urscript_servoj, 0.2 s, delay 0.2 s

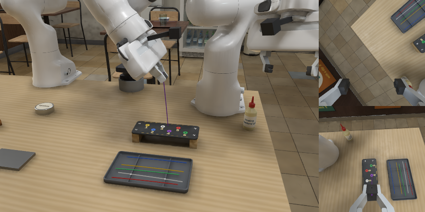R joints 75 25 -8 113 71 22 -92, 332 264 191, -8 61 -79, 99 12 0, 0. L joints -51 -40 18 172 42 36 82, 338 549 245, 36 0 -93, -47 -87 -18, 80. Camera 973 519 431, -84 -34 -42, -38 93 -1
servoj([1.3111, 0.4431, -0.1450, 1.9656, 1.2394, 0.3807, -1.5970]) # right
rq_move(255) # right
servoj([-0.8862, -0.6991, 0.3063, 3.0034, 0.7289, 0.6325, 1.4399]) # left
rq_move(0) # left

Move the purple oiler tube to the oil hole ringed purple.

servoj([1.3068, 0.4542, -0.1370, 1.9595, 1.2561, 0.3742, -1.6142]) # right
